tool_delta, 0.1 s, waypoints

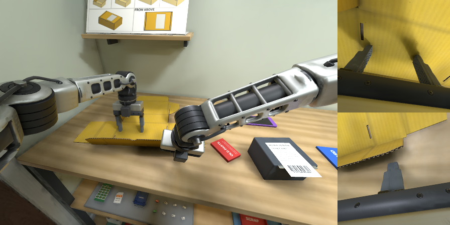R 26 361 294, -10 92 39, 99 15 -9, 0. L -162 382 443, -1 98 -18, 100 0 -5, 83. Base. Head 0 34. Camera 1198, 0 56 83, 100 0 0

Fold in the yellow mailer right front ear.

R537508517500500500500 L502498516501501500501 B500500500 E503501
